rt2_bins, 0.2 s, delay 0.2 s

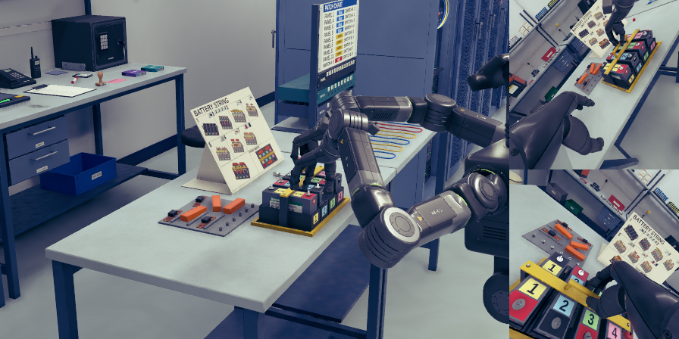R 613 110 142, 4 4 -100, 97 25 5, 5, tips 15 36 124, 23 56 126, 6 57 125, -10 43 56, -22 42 51. L 366 370 197, 2 -1 -100, -98 18 -2, 76, tips 10 -18 125, 21 -102 125, 4 -115 124, -13 -111 121, -28 -80 109. Base. Camera -605 1686 792, 63 -71 -31, -74 -67 0

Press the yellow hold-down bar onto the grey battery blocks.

0 128 128 128 128 128 128 231 128 126 128 128 130 128 128 130 128 128 128 128 128 128 128 128 128 128 128 128 128 54 128 128 128 128 128 128 128 128 128 128 128 128 128 128 128 128 128 128
